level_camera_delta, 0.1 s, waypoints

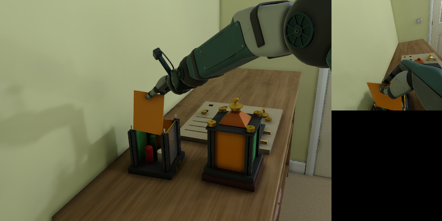R -61 303 851, -76 57 31, 43 9 90, 0, tips 16 38 124, 18 51 125, 6 45 63. Base. Camera 1353, -2 38 92, 100 6 0

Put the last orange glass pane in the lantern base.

R501509500499501501501t503509497i501490496m500500501 B500500500
